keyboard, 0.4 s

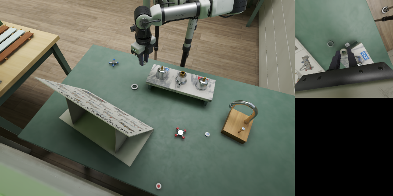R -20 578 585, -1 100 -1, 68 1 73, 22. Base. Camera 719, 0 84 54, 100 0 0

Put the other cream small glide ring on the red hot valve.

> d79 r35 s30 q10 x22
